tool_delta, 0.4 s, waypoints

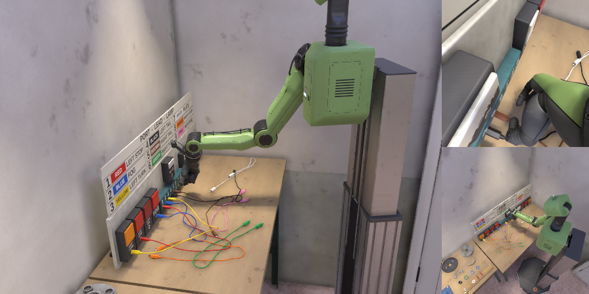R -199 808 1511, -38 85 -37, 20 47 86, 14, tips 16 27 107, 17 67 109, 7 44 66, -10 43 59. Base. Camera 877, -2 39 92, 100 4 0

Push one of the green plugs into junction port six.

R492569356475514481501t501500500i500501500m500499508r500498507 B500500500
